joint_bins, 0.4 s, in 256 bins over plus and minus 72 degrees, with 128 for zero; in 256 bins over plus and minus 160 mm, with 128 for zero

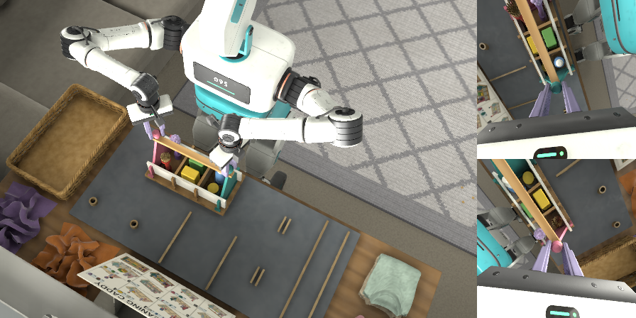R joints 108 41 -84 123 -69 97 -146, 338 -135 216, 0 0 -100, 76 -65 0, 28. L joints 140 36 -120 124 -54 73 150, 331 136 215, 0 0 -100, -98 21 0, 28. Torso joints 290. Base. Camera 904 443 1583, -40 -20 -89, -49 87 3

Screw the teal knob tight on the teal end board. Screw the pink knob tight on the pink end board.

129 128 126 128 128 127 148 1 124 130 132 128 125 130 110 1 128 128 128 128
